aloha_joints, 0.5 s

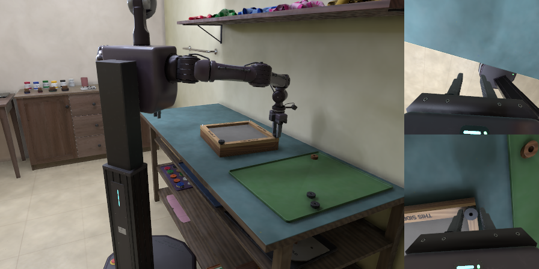R joints 81 59 -94 58 -78 2 136, 524 -500 94, 0 0 -100, -73 -69 0, 38. L joints 99 52 -114 111 -72 -1 121, 434 231 119, 0 0 -100, -44 -90 0, 40. Torso joints 823. Base. Camera -944 -840 608, 83 45 -34, 48 -88 0
[1.727, 0.909, -1.987, 1.931, -1.265, -0.015, 2.120, 0.37, 1.421, 1.025, -1.647, 1.008, -1.353, 0.042, 2.375, 0.35, 0.823, 0.000, 0.000, 0.000]

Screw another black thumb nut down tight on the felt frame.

[1.726, 0.909, -1.988, 1.931, -1.264, -0.015, 2.119, 0.37, 1.526, 1.014, -1.842, 1.035, -1.289, 0.135, 1.332, 0.35, 0.824, 0.000, 0.000, 0.000]
